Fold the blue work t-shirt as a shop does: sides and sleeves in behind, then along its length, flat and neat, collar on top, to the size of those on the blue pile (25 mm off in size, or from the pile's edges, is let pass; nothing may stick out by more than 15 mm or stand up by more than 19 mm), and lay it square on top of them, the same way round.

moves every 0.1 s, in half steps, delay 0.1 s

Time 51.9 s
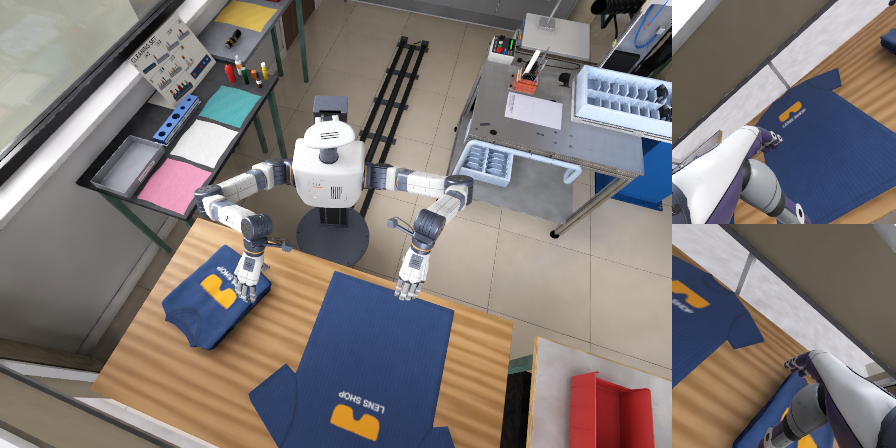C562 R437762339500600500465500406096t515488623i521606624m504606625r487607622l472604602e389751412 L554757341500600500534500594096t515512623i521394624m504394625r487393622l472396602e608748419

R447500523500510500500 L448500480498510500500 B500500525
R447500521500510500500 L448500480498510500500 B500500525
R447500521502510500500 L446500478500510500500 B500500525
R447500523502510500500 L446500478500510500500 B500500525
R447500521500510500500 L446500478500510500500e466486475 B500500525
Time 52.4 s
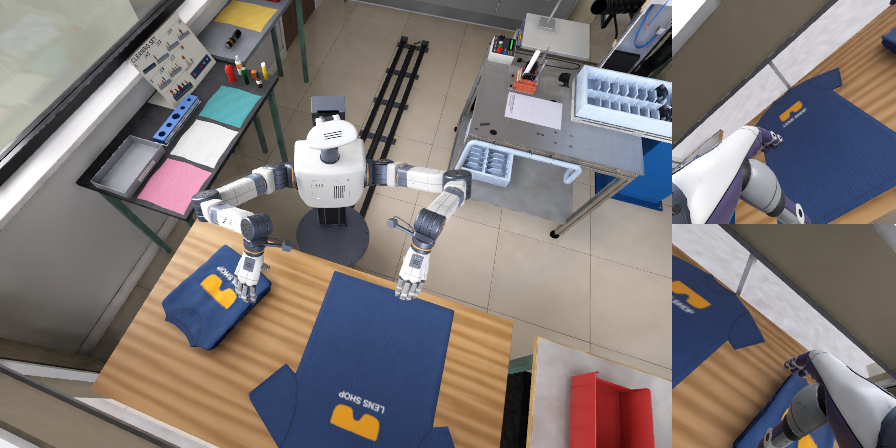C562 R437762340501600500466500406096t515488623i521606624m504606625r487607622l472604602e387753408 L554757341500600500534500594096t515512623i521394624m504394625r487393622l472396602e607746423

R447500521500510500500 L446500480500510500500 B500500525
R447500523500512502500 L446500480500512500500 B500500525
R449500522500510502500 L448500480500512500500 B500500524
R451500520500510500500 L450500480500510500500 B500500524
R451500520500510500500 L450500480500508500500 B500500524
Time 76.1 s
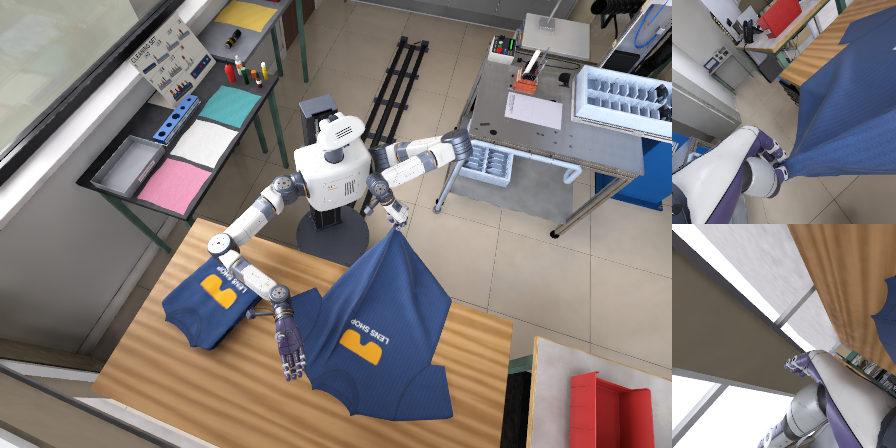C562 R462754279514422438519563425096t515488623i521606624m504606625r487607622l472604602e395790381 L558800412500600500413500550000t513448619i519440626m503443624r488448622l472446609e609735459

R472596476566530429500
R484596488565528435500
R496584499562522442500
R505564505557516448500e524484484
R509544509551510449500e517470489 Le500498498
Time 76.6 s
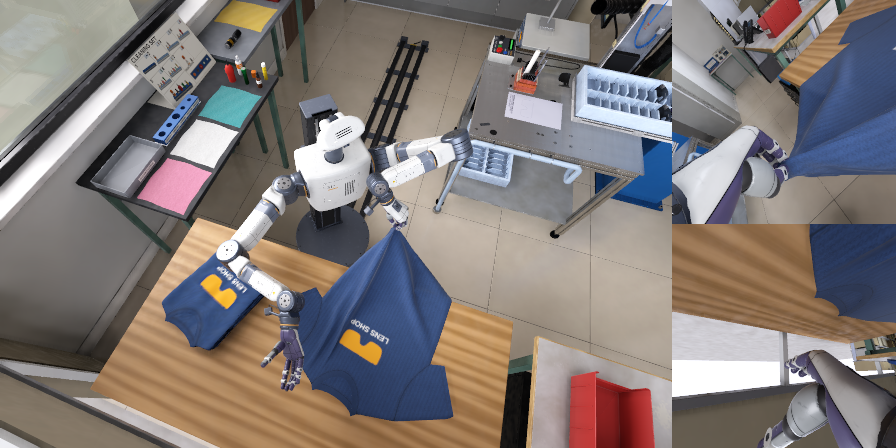C562 R453779272460476412547577457096t515488623i521606624m504606625r487607622l472604602e404791375 L558800412500600500413500550000t513448619i519440626m503443624r488448622l472446609e609735459

R514528510545506450500e513466494 L500500500
R516518514541506451500e513470494
R523512515539506451500e512470496
R527510518539508451500e510470498
R527516518539510451500e510474498
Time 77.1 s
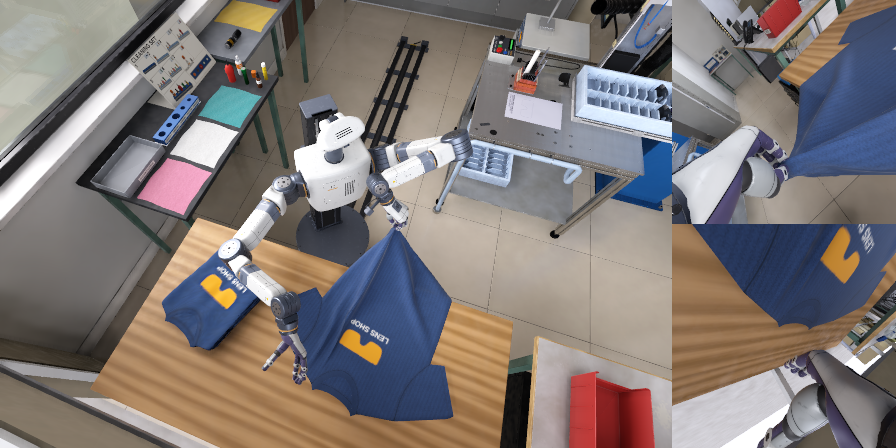C562 R458789276456535417579559483096t515488623i521606624m504606625r487607622l472604602e409781373 L558800412500600500413500550000t513448619i519440626m503443624r488448622l472446609e609735459

R525528518541514453500e514478496
R527536516543520455500e517482495
R525538514542524457500e521484491
R522538513542528459500e519488493
R520534511540530461500e519490493
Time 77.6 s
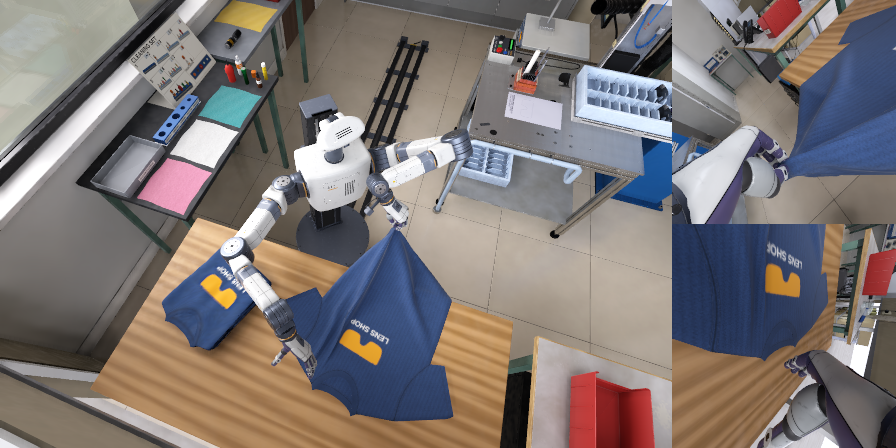C562 R464798281466573441594531485096t515488623i521606624m504606625r487607622l472604602e412777372 L558800412500600500413500550000t513448619i519440626m503443624r488448622l472446609e609735459

R518528509539530465500e521490493
R517520507535528468500e521490493
R515512506532526471500e517490495
R513508504526526476500e515490496
R511504504525524478500e514494496
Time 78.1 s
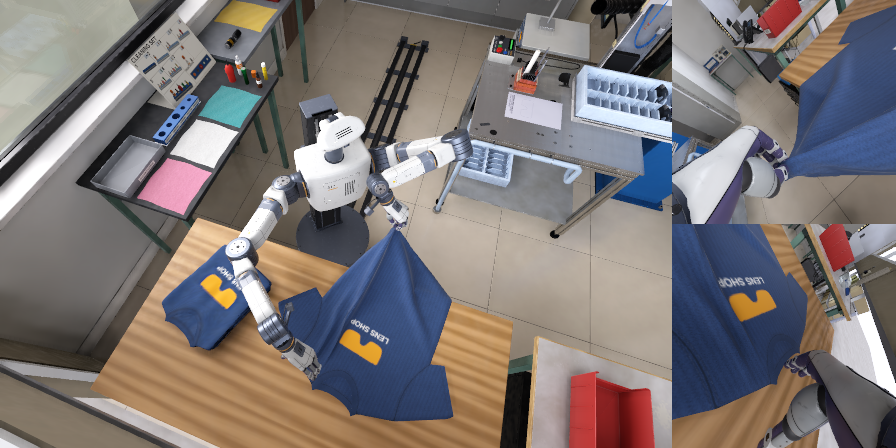C562 R469805284482595476594510468096t515488623i521606624m504606625r487607622l472604602e417775370 L558800412500600500413500550000t513448619i519440626m503443624r488448622l472446609e609735459

R511502502521520480500e512492498
R508500501518516483500
R508498501514514486500
R506496501512512488500
R504498499509510491500
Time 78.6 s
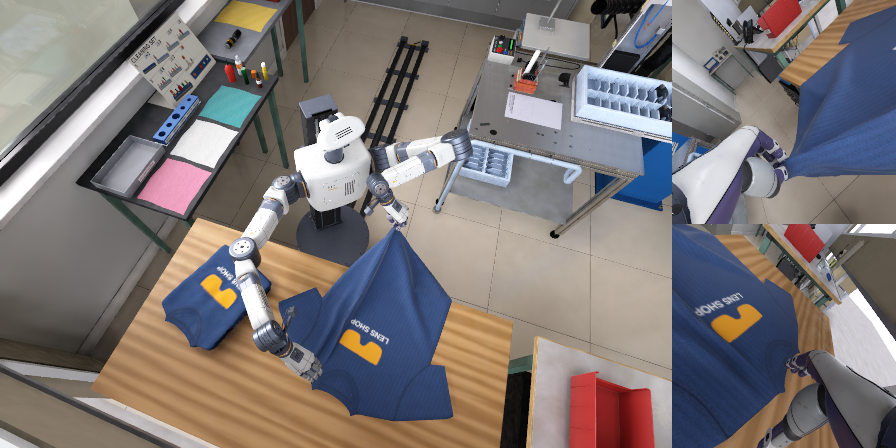C562 R472805286496600495588502453096t515488623i521606624m504606625r487607622l472604602e420774369 L558800412500600500413500550000t513448619i519440626m503443624r488448622l472446609e609735459

R502498500505506495500e502494500
hold
R500498500
hold
hold
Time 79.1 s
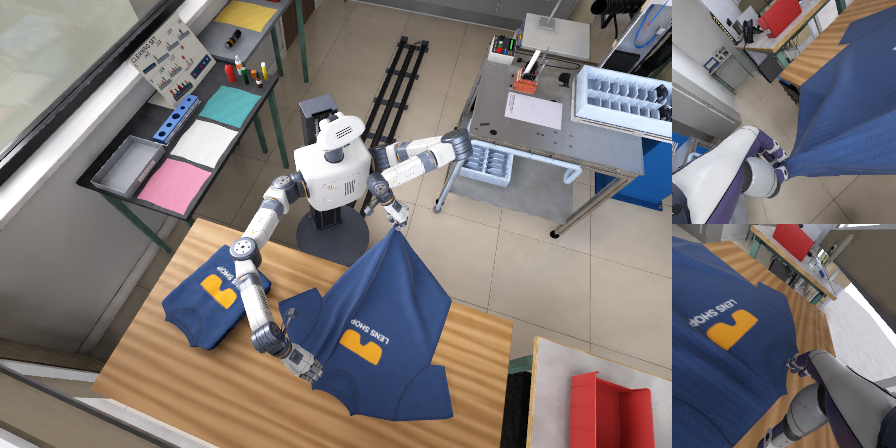C562 R473805286500600500586500449096t515488623i521606624m504606625r487607622l472604602e421773369 L558800412500600500413500550000t513448619i519440626m503443624r488448622l472446609e609735459

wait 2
R500502500t500501500i500499500m500499500r500499500
R500506500i500499500m500499500r500497500l500498501
R500514500t500510503i500494502m500495500
R500518500t500505501i500495501m500495500r500495500l500497502
R500524500m500495500r500496500
R500528500t500504501m500500501r500495500l500496502
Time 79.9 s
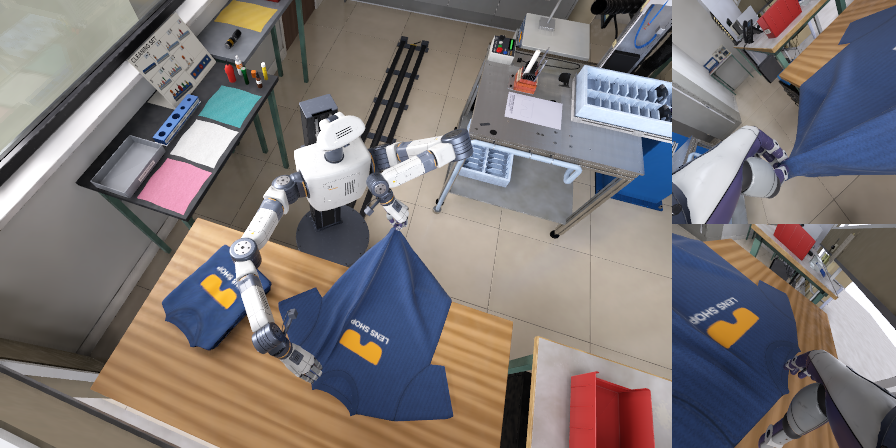C562 R473807286500600500586500449093t515494625i521601626m504602625r488603622l472602603e420774369 L558800412500600500413500550000t513448619i519440626m503443624r488448622l472446609e609735459

R500532502t500518503i500495501m500498501
R500530502t500507500i500498499m500496500r500495500l500494503
R500528500t500502498i500498498m500490499r500495500l500495502
R500528500t500499497m500490499r500495500l500493503
R500528500t500498499i500500497m500495500r500495500l500498501
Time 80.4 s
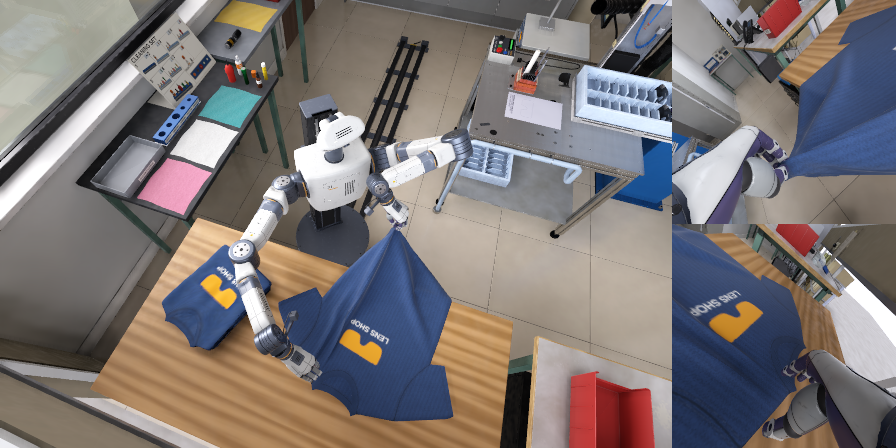C562 R473815286500600500586500449074t515504626i521591628m504596626r488595622l472595607e418778369 L558800412500600500413500550000t513448619i519440626m503443624r488448622l472446609e609735459

R500526500500502498500t500503500i500495499m500495500r500495500l500495502
R498526500t500504500i500497500m500495500r500495500
R500524500i500495500m500495500r500495500l501495501e496504501
R500524500t500503500i500498500m500499500r500496500
R502522500t500511500i500493500m500497500
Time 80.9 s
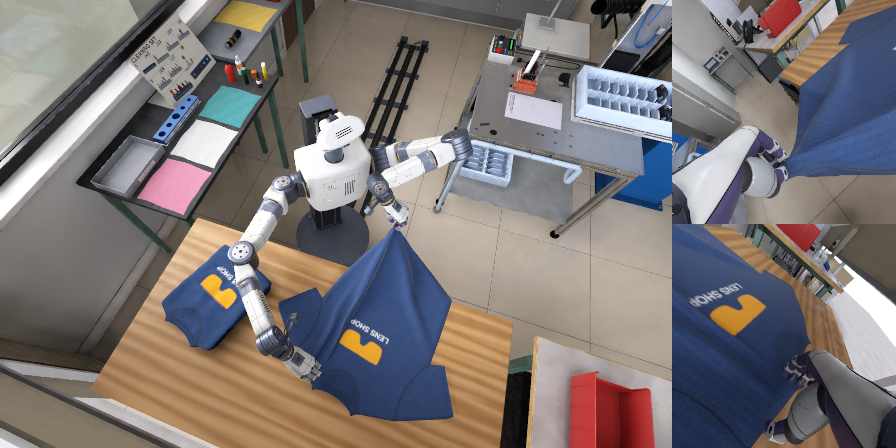C562 R473822286500600500585500448064t515507624i521587626m504586625r488588622l472588610e417781369 L558800412500600500413500550000t513448619i519440626m503443624r488448622l472446609e609735459

R500518500t499500500i501500500m500499500
R500514500t500498500i500501500
R500512500i500502500
R500510500
R500506500
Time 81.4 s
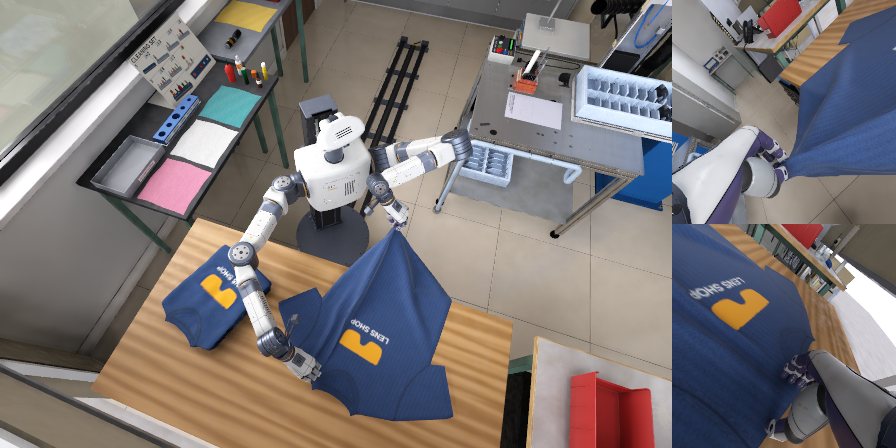C562 R473826286500600500585500448061t515509625i521585626m504584625r488585622l473587609e416782369 L558800412500600500413500550000t513448619i519440626m503443624r488448622l472446609e609735459

R500504500
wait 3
Rt500504500i500498500m500499500r500494500l500495500
Rt501514499i500493500m500496500
Rt501523497i500489499m500494499
Rt501522496i500488498m500492499r500496500l499496500
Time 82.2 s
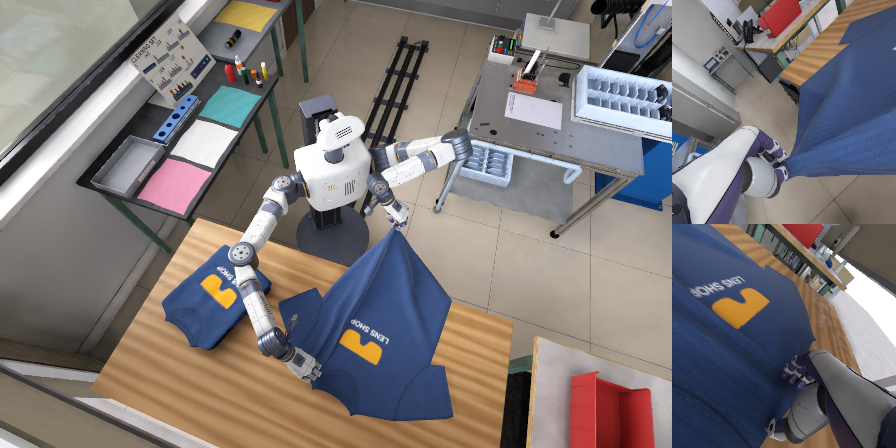C562 R473827286501600500585499448055t515513624i521583626m504583625r488581622l473582609e416783369 L558800412500600500413500550000t513448619i519440626m503443624r488448622l472446609e609735459

Rt501513498i500490499m500492500r500493500l499493500
Rt500502500m500493500r500491500l500491500
Rt499497501i500498500m500496500r500494500l500495500
Rt499492502i500502501m500501501r500501500l500501500
Rt499487502i500506501m500504501r500506500l500506500
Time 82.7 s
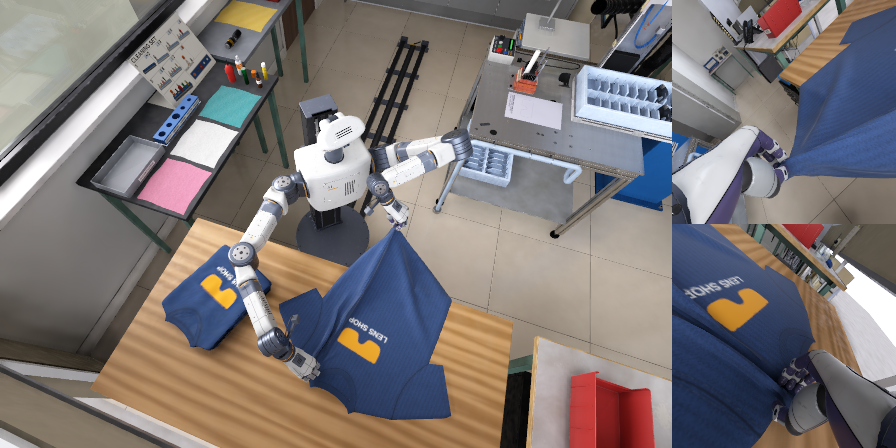C562 R473827286501600500586499448026t516531622i521570624m504572624r488571622l472573609e416783369 L558800412500600500413500550000t513448619i519440626m503443624r488448622l472446609e609735459

Rt499487502i500507501m500505501r500507500l500506500
Rt500490501i500507500m500505500
Rt500493500
Ri500503500m500503500
hold
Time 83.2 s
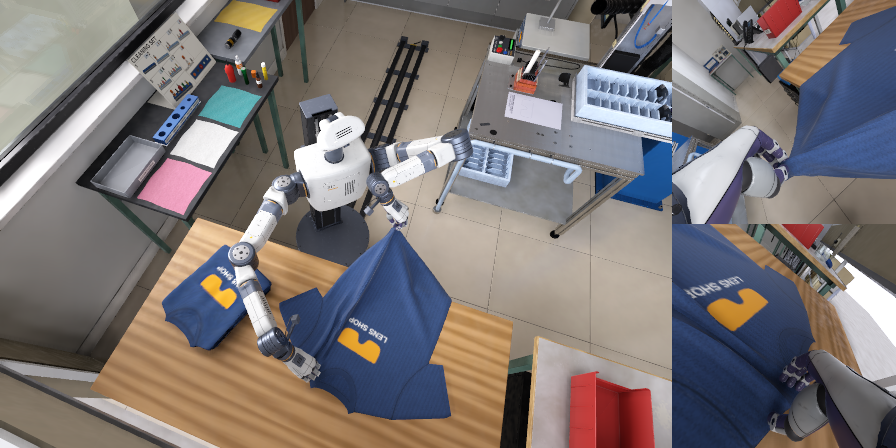C562 R473827286501600500585499448046t515517624i521578625m504578625r488578622l472580609e416783369 L558800412500600500413500550000t513448619i519440626m503443624r488448622l472446609e609735459

Rt500505500i500499500m500500501r500495500l500495500
Rt501514499i500494500m500497500
Rt502524496i500489499m500494499
Rt502524494i500487498m500493499r500497500l500498500
Rt501517495i500489498m500493499r500495500l500496500
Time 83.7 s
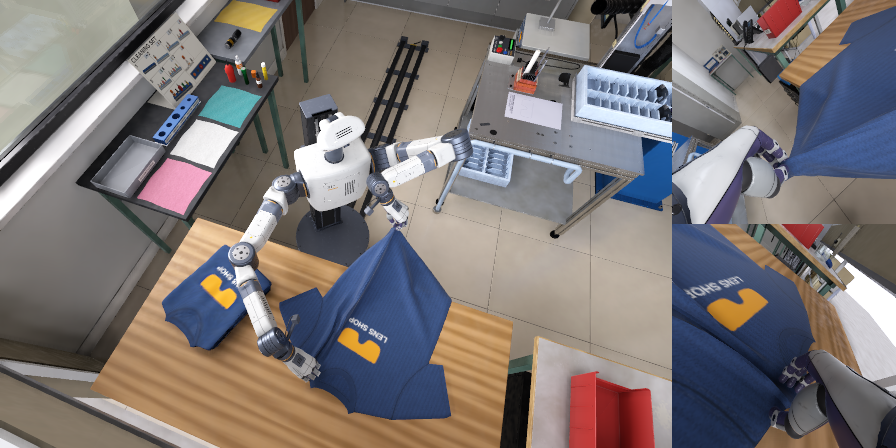C562 R473827286501600500585499448032t516528623i521573625m504576625r488574622l472575609e416783369 L558800412500600500413500550000t513448619i519440626m503443624r488448622l472446609e609735459

Rt500504500i500494499m500495500r500494500l500495500
Rt499495502i500499500r500494500l500494500
Rt499492504i500501501m500498501r500495500l500495500
hold
Rt499493502i500502501r500501500l500501500
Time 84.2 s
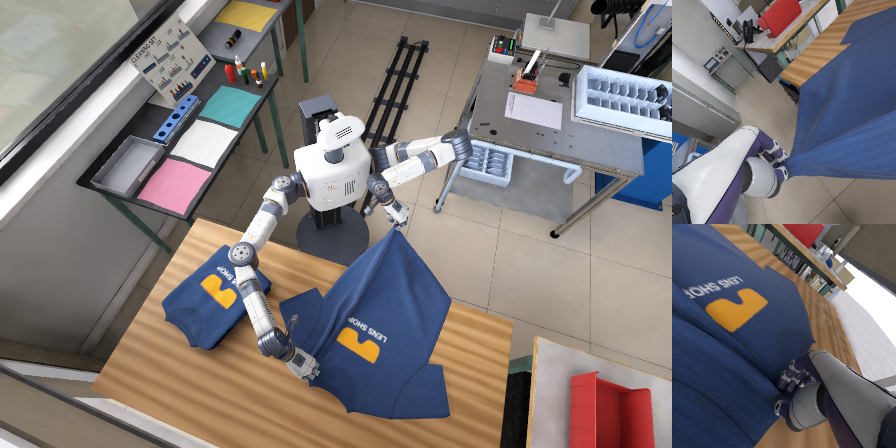C562 R473827286501600500585499448013t516538621i521564624m504569624r488566622l472568610e416783369 L558800412500600500413500550000t513448619i519440626m503443624r488448622l472446609e609735459

Rt499495501i500502501m500501500r500498500l500498500
Rt500501500i500499500m500499500
Rt501511497i500495499m500497499
Rt502520493i500490497m500494498
Rt503528487i499485495m500491497
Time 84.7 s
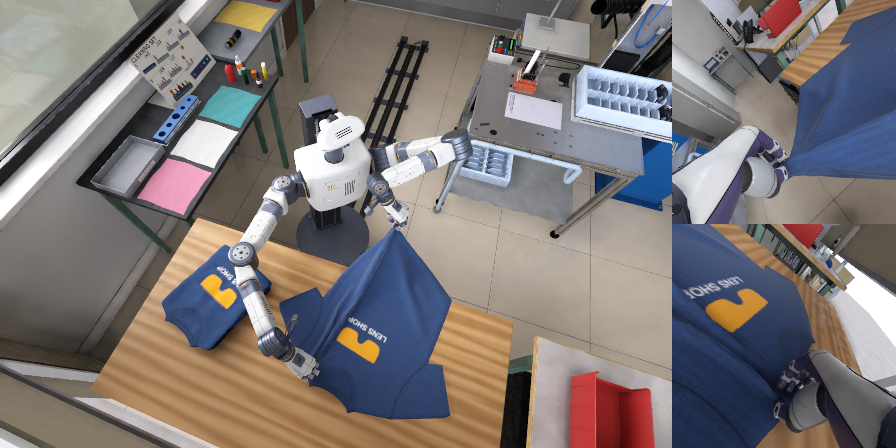C562 R473827286501600500585499448015t516536622i521563624m504568625r488563622l472565610e416783369 L558800412500600500413500550000t513448619i519440626m503443624r488448622l472446609e609735459

Rt503523488i499487495m500492497r500499500l500499500
Rt503522488i499485494m500493498r500498500l500498500
Rt503523487i500484494m500493498l500497500
Ri500483494r500498500
Rt503524486i500482493m500493498r500498500l500498500
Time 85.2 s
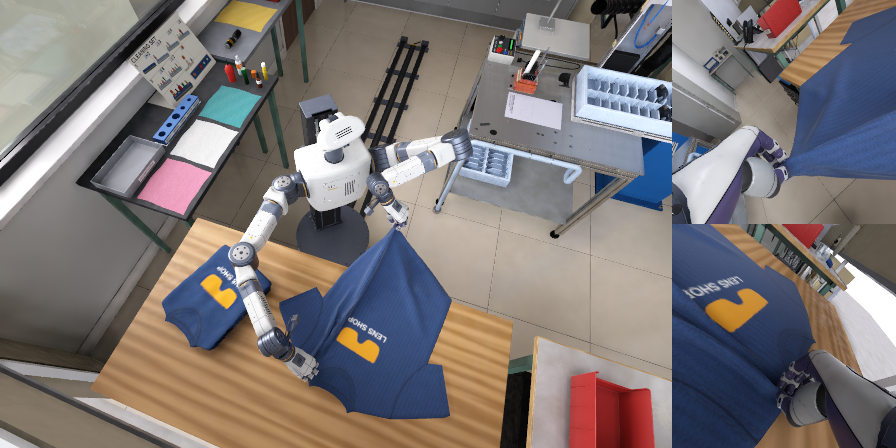C562 R473827286501600500585499448000t516546620i520561624m504561623r488561622l472563610e416783369 L558800412500600500413500550000t513448619i519440626m503443624r488448622l472446609e609735459

Ri499481493r500497500l500498500
Rm500493498
Rt503525486
Ri501480492m501493497r500499500l500499500
Rm501492497r500499500l500499500
Rt504526485i500479492r500498500l500498500
hold
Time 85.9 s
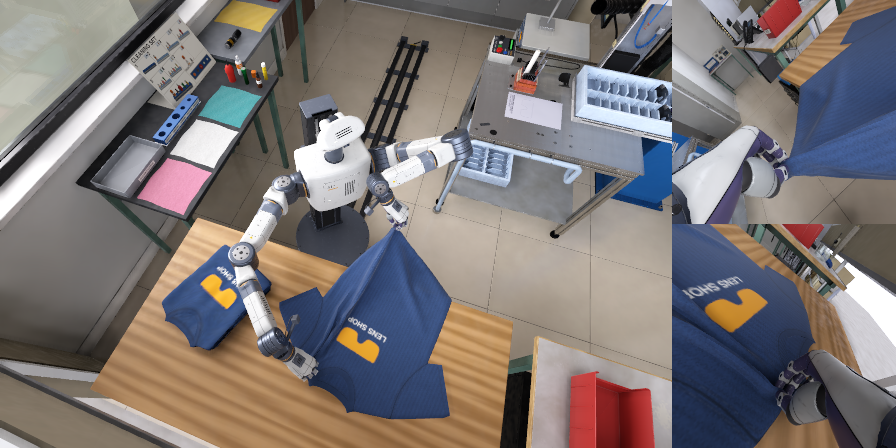C562 R473827286501600500585499448000t517548620i523561625m504560624r488558622l472560610e416783369 L558800412500600500413500550000t513448619i519440626m503443624r488448622l472446609e609735459

Rm500491497
Ri496479492
Rr500499500l500499500
Rt504526484i498478491m501491496
Rt505527484r500499500
Rl500499500
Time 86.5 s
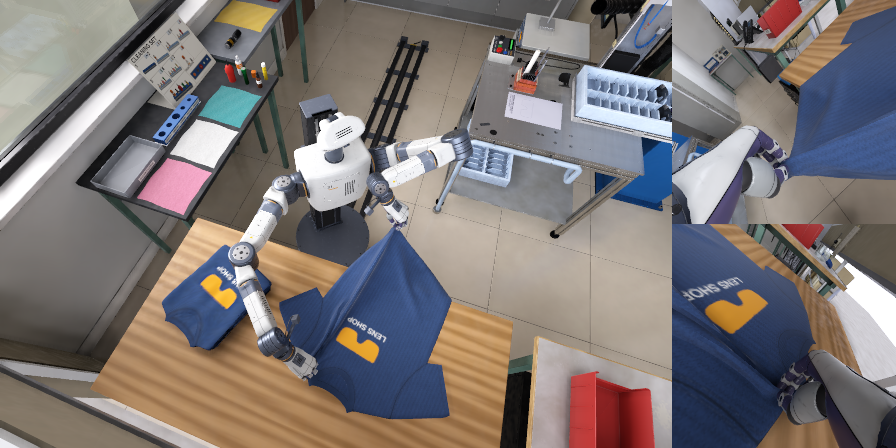C562 R473827286501600500586499448000t515547620i520561625m504559624r488556622l472558609e416783369 L558800412500600500413500550000t513448619i519440626m503443624r488448622l472446609e609735459

Rm500491496r500499500
Rm500490496
Rl500499500
R500500500r500499500
R500498500
R500490500t505525485 L502500500
R498482500 L502498502500502500500
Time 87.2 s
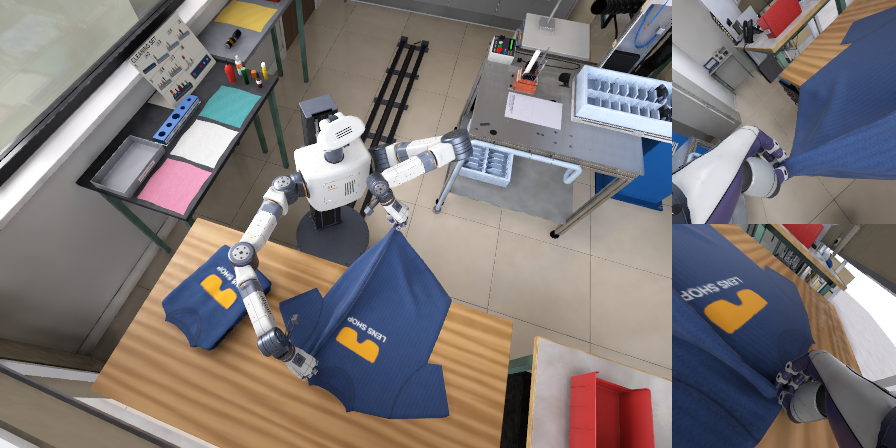C562 R473826286500600500585500448000t515550620i526558625m504559625r488554622l472556609e416783369 L558800412500600500413500550000t513448619i519440626m503443624r488448622l472446609e609735459

R500474500 L504498501
R500470502t505525484 L504498501500504500500
R500466502500502500500i494480491 L506496501
R500464502 L506496501500504500500
R500464502500502500500i492482492l500499500 L506494501
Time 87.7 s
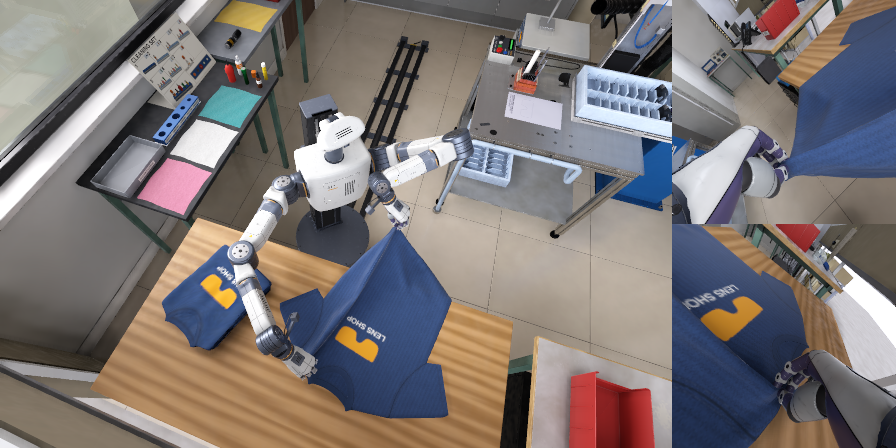C562 R473819286500600500585500447000t516551620i529555624m504559625r488554622l472556609e416780370 L559799412500600500414500552000t513448619i519440626m503443624r488448622l472446609e611735460

R500464502500502500500t504525485i490485493m501489495r500499500 L506494501500504500500
R498462502500504500500i493483492 L506494501500504500500
R499462504500504500500i500480491e499476504 L508492501500504500500
R499462506500504500500t510523486 L510490500500504500500
R499462506500504500500 L510490500500504500500
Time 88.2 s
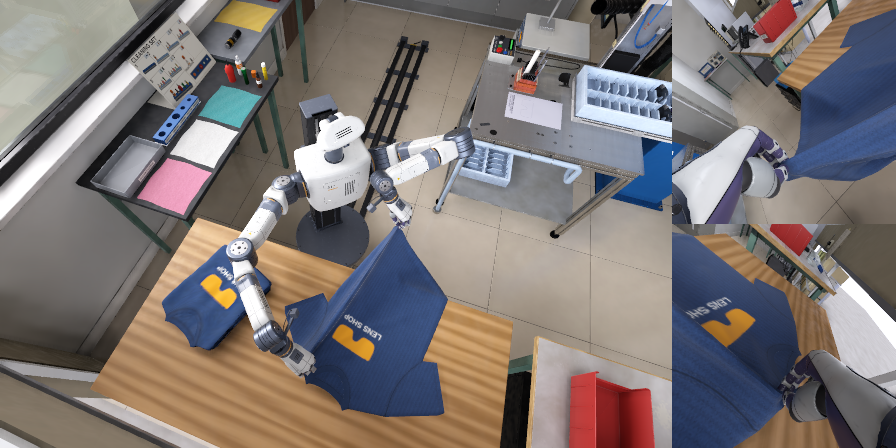C562 R473810287501600500584499445000t508552618i517557625m503563627r488553622l472555609e416776370 L561798412500600500416500555000t513448619i519440626m503443624r488448622l472446609e613736463

R499462506500506500500 L510488500500506498500
R499462506 L510486500
R499460506500504500500 L512486500500504500500
R499458506500506500500 L512486500500506500500e509502521
R499460508 L514484500
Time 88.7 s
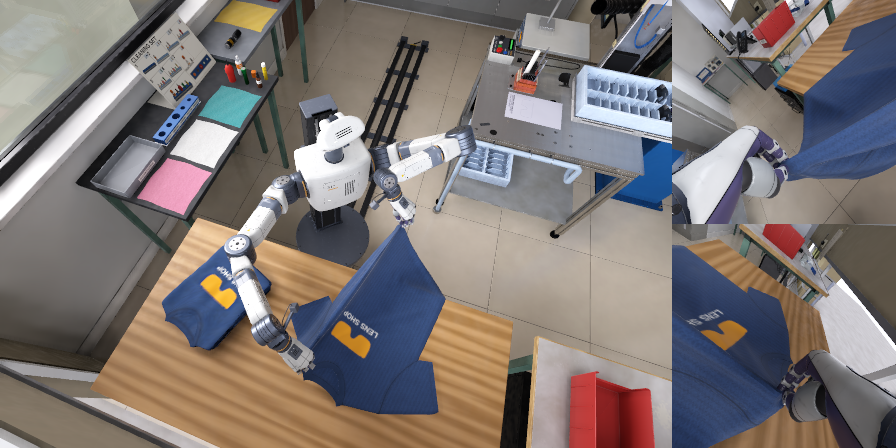C562 R473800289501600500581499442000t509552619i518557625m504563627r488553622l472555609e416771371 L564795412500600500419500558000t513448619i519440626m503443624r488448622l472446609e615738466

R500460510500504500500 L512482500500504500500
R499466508500504500500 L512484500500504500500
R501470508 L510486498500504500500
R501480506500502502500 L508490499
R500486502 L504492499500502500500
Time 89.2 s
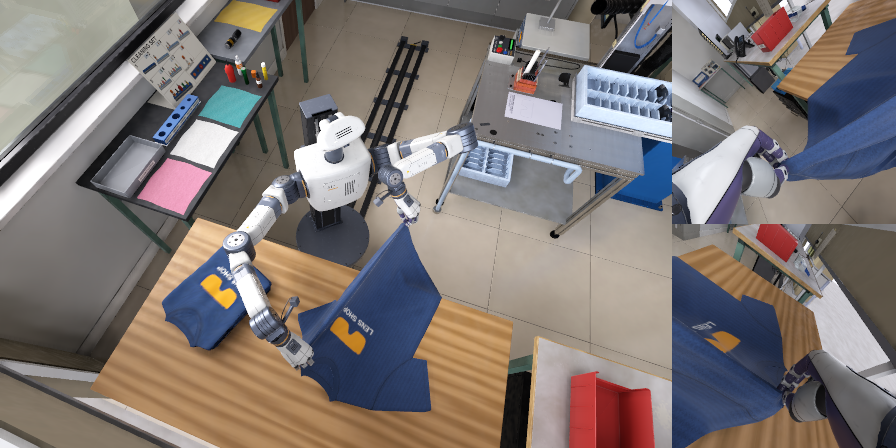C562 R473791291500600500579499439000t509552619i518557625m504563627r488553622l472555609e416768372 L567791412500600500421500561000t513448619i519440626m503443624r488448622l472446609e617739471

R498492500500502500500
hold
R498500500
hold
hold
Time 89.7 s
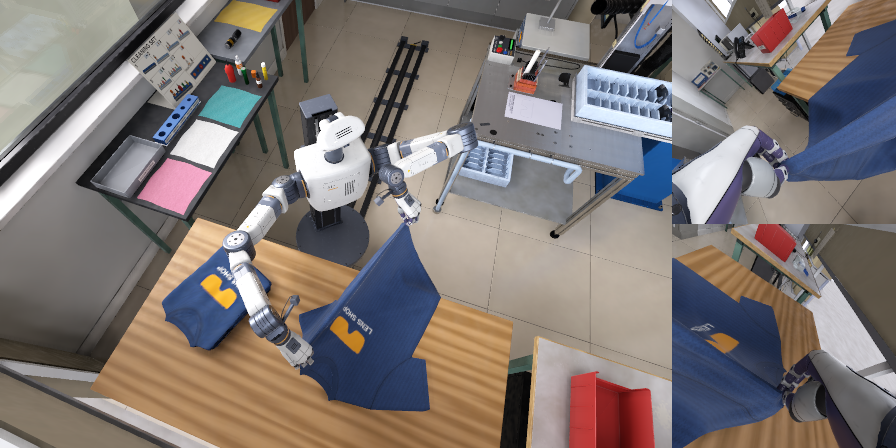C562 R473790291500600500579500438000t509552619i518557625m504563627r488553622l472555609e416767372 L567790412500600500421500561000t513448619i519440626m503443624r488448622l472446609e618739471

hold
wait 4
R500496500e500490502 L500498500
R500492500e500482502 L500492500
R500484500e502480500 L500484500e500484502
R500476500e502478500 L500476502e500476502
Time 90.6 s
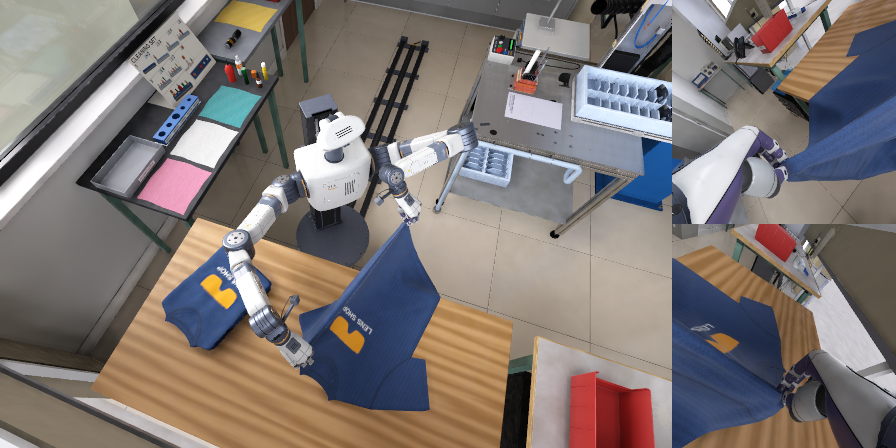C562 R473789291500600500579500438000t509552619i518557625m504563627r488553622l472555609e416765373 L567789412500600500421500561000t513448619i519440626m503443624r488448622l472446609e618738471

R500468500e500470500 L500470500e500468502
R500462500e500462500 L500464500e502462502
R500456500e502458500 L500456500e500458502
R500450500e504456499 L500450502e500458502
R500448500e504456499 L500448500e500458502
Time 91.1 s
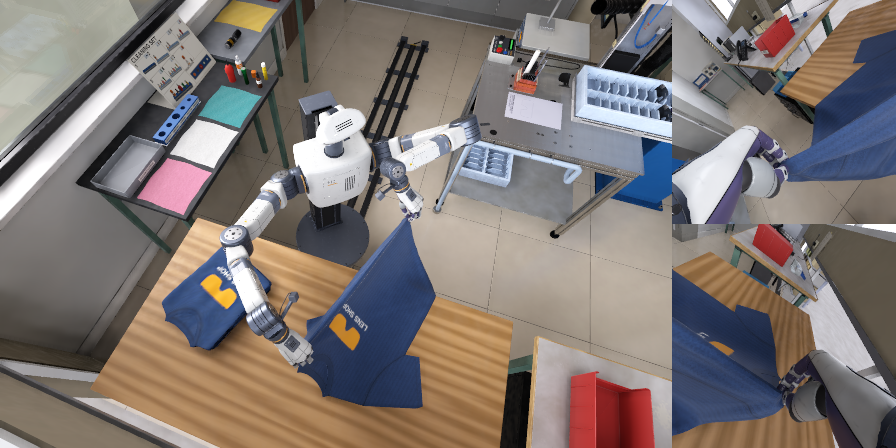C562 R473780291500600500579500438000t509552619i518557625m504563627r488553622l472555609e416757373 L567780412500600500421500561000t513448619i519440626m503443624r488448622l472446609e618730472

R498452500e502456500 L500452500e500458502
R498458500e502458500 L500458500e500458502
R500462500e500462500 L500462500e502460500
R500460500e500460500 L500462500e502460500
R500458500e500458500 L500458500e502458500
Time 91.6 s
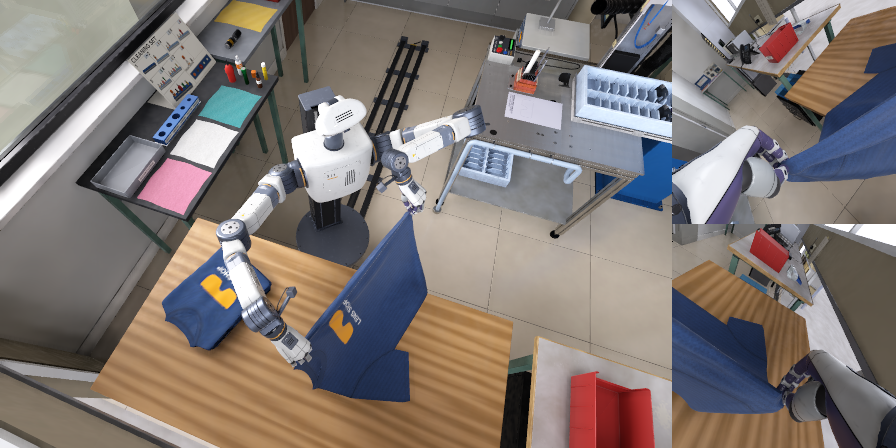C562 R473768291500600500579500438000t509552619i518557625m504563627r488553622l472555609e417746373 L567768412500600500421500561000t513448619i519440626m503443624r488448622l472446609e618719472

R500456500e500456500 L500456502e500456502
R500458500e500458500 L500458502e500456502
R500458500e500458500 L500458500e500458502
R500458500e500458500 L500458500e500460500
R500458500e500458500 L500458500e500460500
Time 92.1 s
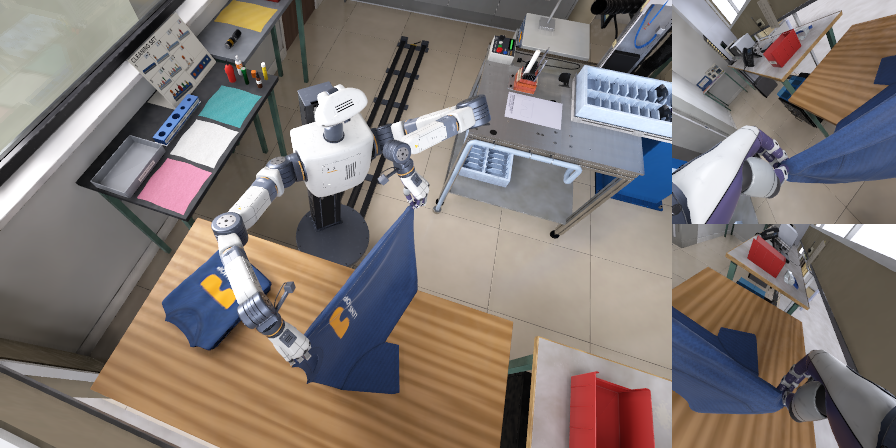C562 R473757291500600500579500438000t509552619i518557625m504563627r488553622l472555609e417735373 L567757412500600500421500561000t513448619i519440626m503443624r488448622l472446609e618708472

R500458500e500458500 L500458500e502460500
R500458500e500458500 L500458500e500458500
R500458500e500458500 L500458500e500458500
R500458500e500458500 L500458500e500458500
R498458500e500458500 L500458500e500458500
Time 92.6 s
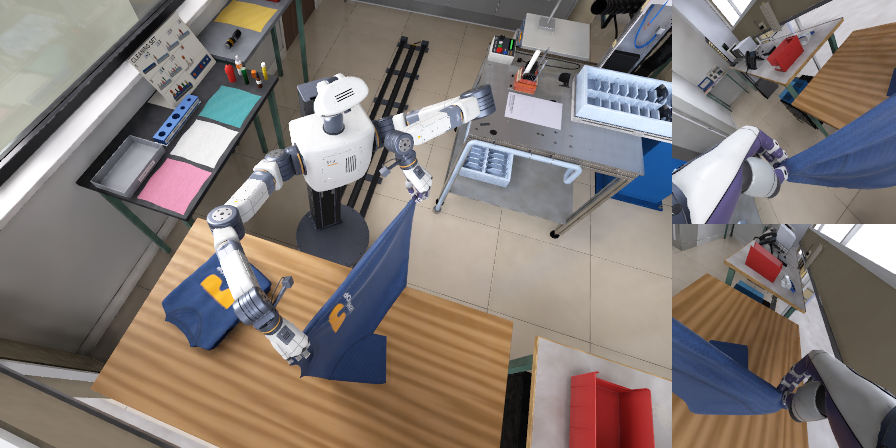C562 R473747291500600500579500438000t509552618i518557625m504563627r488553622l472555609e417725373 L567747412500600500421500561000t513448619i519440626m503443624r488448622l472446609e618698472

R498460500e500460500 L500462502e502460500
R500462500e500460500 L500462502e502460500
R500460500e500458500 L500460500e502458500
R500454500e502456500 L500456500e500456502
R498454500e502458500 L500454500e500456502
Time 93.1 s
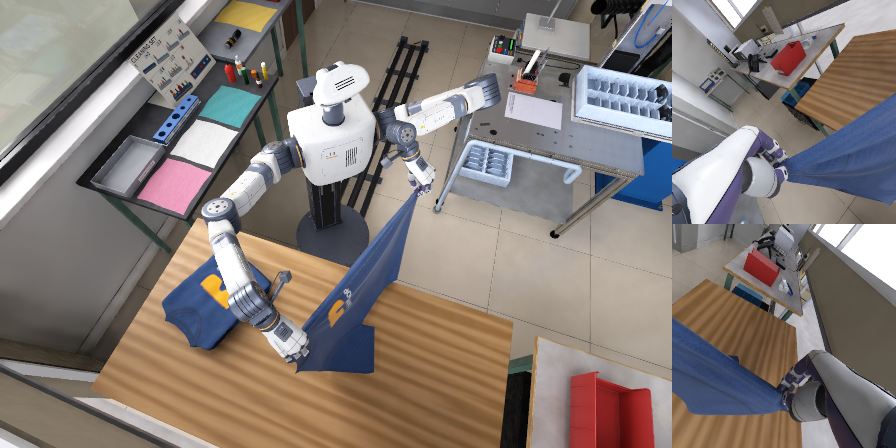C562 R473737291500600500579500438000t509552619i518557625m504563627r488553622l472555609e417714373 L567737412500600500421500561000t513448619i519440626m503443624r488448622l472446609e618687472

R500456502e500458500 L500456500e500458500
R500460500e500458500 L500458500e502458500
R500456500e502456500 L500458500e500458500
R500460500e500460500 L500462500e500460500
R500460500e500460500 L500460502e500460500
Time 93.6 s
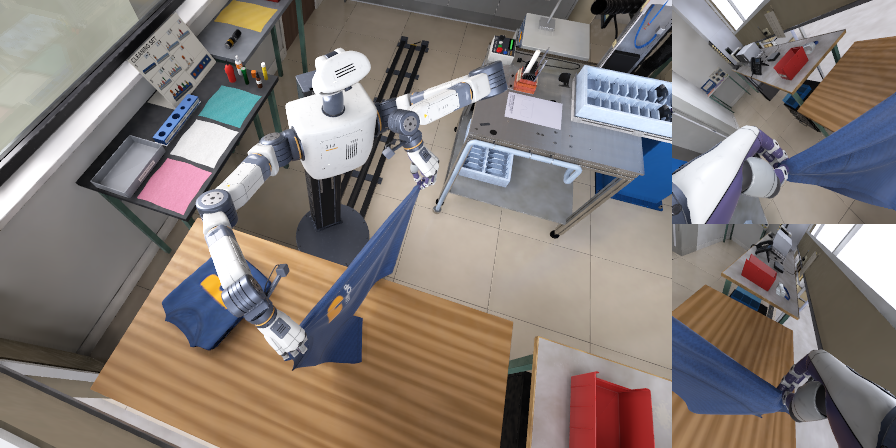C562 R473724291500600500579500438000t509552618i518557625m504563627r488553622l472555609e417701373 L567725412500600500421500561000t513448619i519440626m503443624r488448622l472446609e618674472

R500462500e500460500 L500460502e502460500
R500458500e500458500 L500458500e500458500
R500458500e500458500 L500458500e500458500
R498454500e502458500 L500456500e500456500
R500456500e500458500 L500456500e500456500
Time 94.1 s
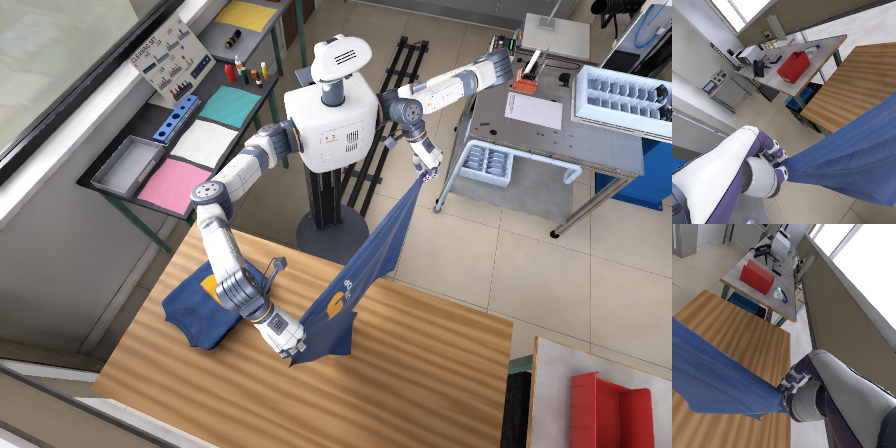C562 R473715291500600500579500438000t509552619i518557625m504563627r488553622l472555609e417693373 L567715412500600500421500561000t513448619i519440626m503443624r488448622l472446609e618666472

R500456500e500456500 L500456500e500456500
R500456500e500456500 L500456500e500456500
R500456500e500456500 L500458502e500458500
R500458500e500456500 L500458502e500458500
R500460500e500458500 L500460500e500458500
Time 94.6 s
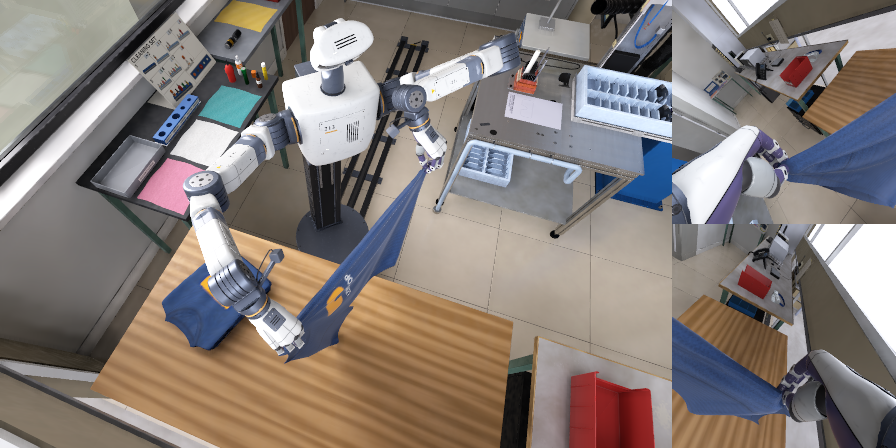C562 R473704291500600500579500438000t509552619i518557625m504563627r488553622l472555609e417682373 L567704412500600500421500561000t513448619i519440626m503443624r488448622l472446609e618655472

R500462500e498460500 L500462500e502458500
R498468500e496462501 L500468500e502460498
R498476500e496472501 L500478500e502470498
R500486500e498484500 L500486500e502482500
R500492500 L500492500
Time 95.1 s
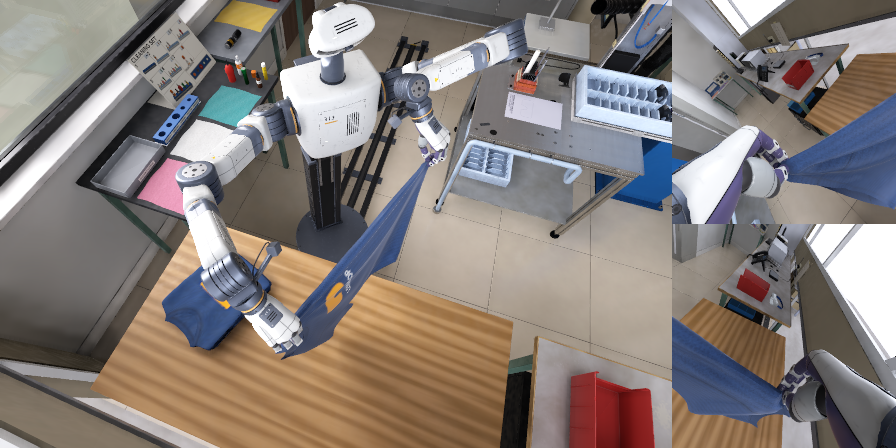C562 R473696291500600500579500438000t509552619i518557625m504563627r488553622l472555609e416672373 L567696412500600500421500561000t513448619i519440626m503443624r488448622l472446609e618645472

hold
hold
hold
hold
hold
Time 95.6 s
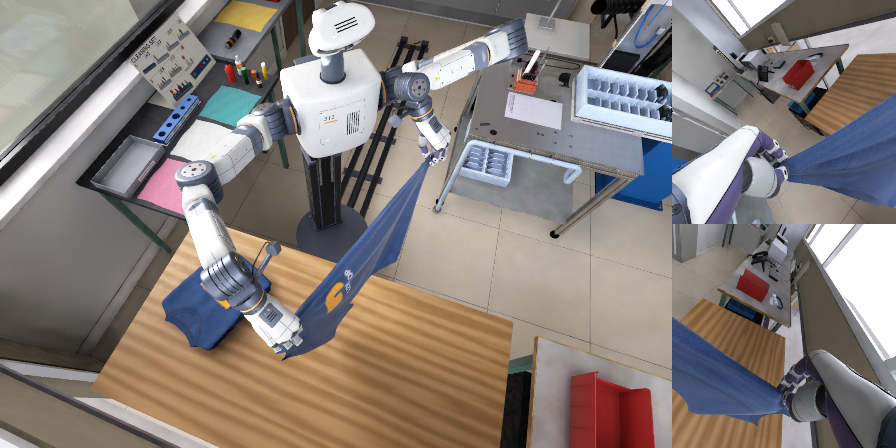C562 R473696291500600500579500438000t509552618i518557625m504563627r488553622l472555609e416671373 L567696412500600500421500561000t513448619i519440626m503443624r488448622l472446609e618644472

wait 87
R502500502 L500500502
R503500506 L505498503
R504498510 L509498507498502500500
R506498513500502498500 L513498508
R511498517 L518498511500502498500
